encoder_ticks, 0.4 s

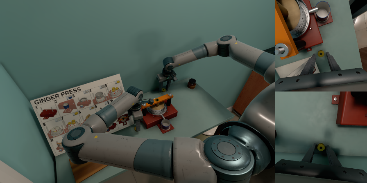R joints 85 25 -107 83 -102 68 -103, 702 -150 17, 14 -4 -99, 26 96 0, 46. L joints 75 44 -92 114 -105 83 -39, 533 211 45, 0 0 -100, -94 33 0, 46. Torso joints 868. Base. Camera 52 491 841, 62 -39 -68, -56 -83 -4
3011,2333,826,2988,892,2820,880,46,2905,2551,1000,3343,856,2990,1607,46,868,0,0,2048

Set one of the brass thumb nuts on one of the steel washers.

3010,2335,826,2991,890,2818,878,30,2905,2551,1000,3343,856,2990,1607,46,868,0,0,2048
